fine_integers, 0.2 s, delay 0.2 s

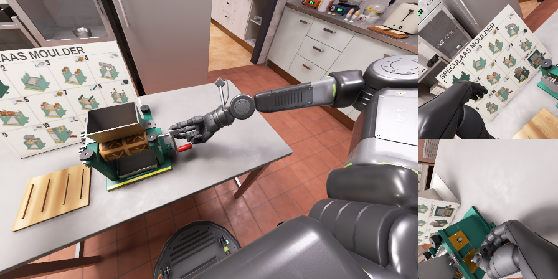R 439 -72 908, 2 100 -4, 35 -4 -93, 12, tips 28 31 124, 23 62 125, 6 54 123, -10 43 56, -22 42 51. L 512 333 1012, 0 -1 -100, -98 18 0, 96, tips 15 11 123, 21 -105 124, 4 -105 125, -13 -106 121, -28 -103 103. Base. Camera 141 -33 1264, 53 -29 -80, -40 -91 6
43879,-7173,90829,-15955,-2740,-2951,1163,2836,3092,12373,2348,6159,12502,569,5351,12276,-1034,4300,5568,-2212,4165,5063,51233,33336,101150,20015,-24119,49,9600,1513,1080,12316,2118,-10495,12406,432,-10507,12523,-1288,-10609,12149,-2759,-10266,10318,0,0,0

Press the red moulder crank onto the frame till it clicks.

43875,-7172,90854,-15955,-2740,-2953,38,1700,6091,11102,2038,4102,11701,559,4560,11772,-1055,4327,5559,-2151,4179,5141,51231,33335,101152,20016,-24118,48,9600,1518,1087,12313,2121,-10500,12403,437,-10527,12521,-1279,-10589,12145,-2794,-10376,10248,0,4,2
